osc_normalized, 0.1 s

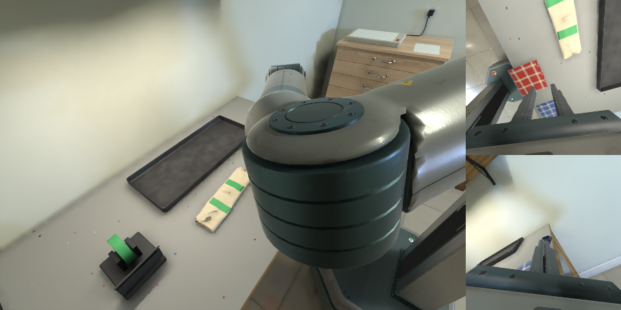R 442 -152 833, 100 5 -6, 0 -76 -64, 3. L 447 264 922, 0 -26 -97, 98 -17 4, 40. Base. Camera 259 740 1378, 47 -57 -67, -79 -61 -5

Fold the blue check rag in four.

[-0.001, 0.026, 0.034, -0.102, -0.011, 0.007, 1.00, 0.000, 0.000, 0.000, 0.000, 0.000, 0.000, 0.38, 0.000, 0.000, 0.000]
